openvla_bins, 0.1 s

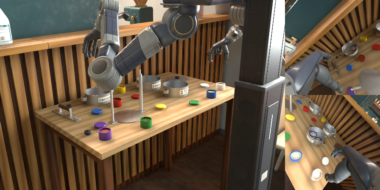R 428 -193 1692, 2 94 34, -92 -12 37, 63, tips 15 8 124, 24 86 125, 6 87 125, -10 40 66, -21 39 59. L -187 -170 1306, 3 94 34, 67 24 -70, 96, tips 15 12 123, 21 -106 124, 4 -106 125, -13 -107 122, -28 -104 102. Base. Camera 579, -2 -94 -34

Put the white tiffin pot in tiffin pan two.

131 139 132 127 107 119 175 128 128 128 128 128 128 128 128 128 128 128 128 128 128 128 128 128 128 128 128 128 255 128 128 128 128 128 128 128 128 128 128 128 128 128 128 128 128 128 128
